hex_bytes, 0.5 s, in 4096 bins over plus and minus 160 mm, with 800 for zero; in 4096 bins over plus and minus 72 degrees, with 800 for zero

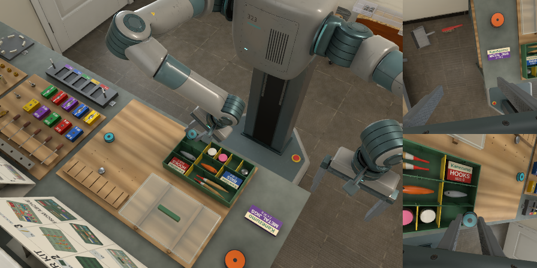R -42 971 685, -43 85 30, -70 -53 48, 37. L 334 795 354, 0 100 0, -82 0 57, 128. Base. Camera 1053, -1 82 57, 100 1 0

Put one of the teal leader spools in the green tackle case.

7FC7EE81B7FB801801BFD8008097FD800800800000800800800
